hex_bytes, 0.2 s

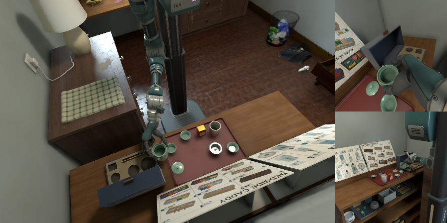R -134 799 351, 42 70 -58, -82 0 -58, 65, tips 15 4 124, 24 85 125, 6 84 125, -10 42 56, -22 42 51. Base. Camera 902, -9 81 58, 99 11 0

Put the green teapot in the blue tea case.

7DC94D7DC6CD80193379B800800800800800800800800800800800800800800800800800800
